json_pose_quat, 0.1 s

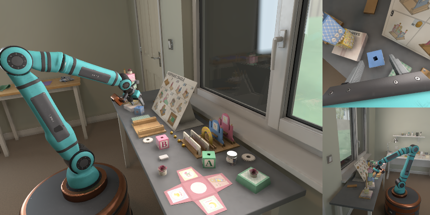R 511 138 84, 46 32 -83, 57 -82 0, 71. Base. Camera 1 -1142 553, 45 82 -35, 86 -50 -7
{"arm": {"position": [0.511, 0.138, 0.084], "rotation": [0.086, -0.913, -0.284, -0.280], "gripper": 0.071}, "base": [0.000, 0.000, 0.000]}

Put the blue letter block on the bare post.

{"arm": {"position": [0.513, 0.140, 0.080], "rotation": [0.085, -0.913, -0.284, -0.280]}}
